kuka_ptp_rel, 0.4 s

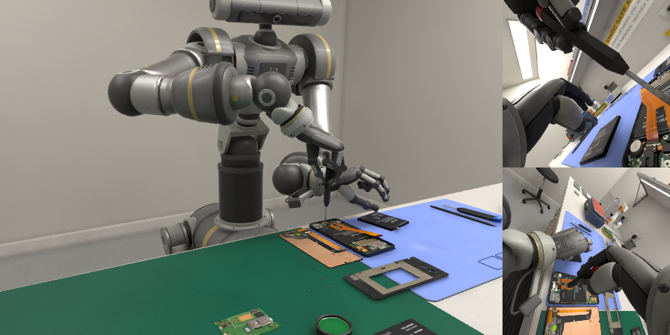R joints 95 52 -74 99 92 -53 -24, 672 -139 101, 6 6 -100, 43 90 8, 1, tips 13 33 104, 21 48 106, 4 45 105, -8 36 47, -19 35 43. L joints 54 -11 -52 72 -76 -88 75, 705 -28 50, 63 53 -56, -52 -25 -82, 19, tips 13 -24 104, 20 -55 105, 6 -55 105, -8 -34 56, -18 -32 50. Torso joints 162. Camera 1250 -619 298, -86 46 -23, 48 88 0

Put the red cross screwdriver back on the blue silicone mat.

R: PTP_REL {A1 0.04, A2 -8.48, A3 4.02, A4 -16.62, A5 16.97, A6 -20.17, A7 -37.93}
R: GRIP(0.2)
L: GRIP(18.9)
